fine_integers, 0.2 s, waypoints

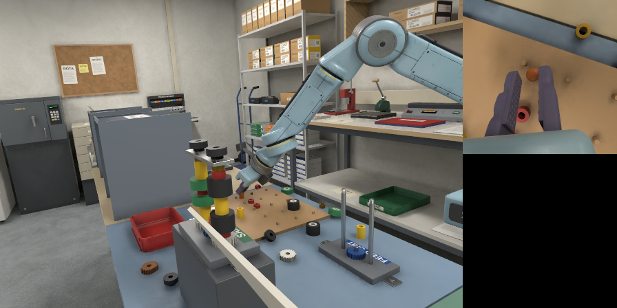R 567 -464 40, 31 -55 -77, -87 -49 0, 21. Camera 981 324 344, -42 -88 -22, -89 45 -8
56733,-46443,3951,23096,-13476,8316,2056

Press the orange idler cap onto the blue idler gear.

56782,-46550,3063,23216,-13399,8298,2056
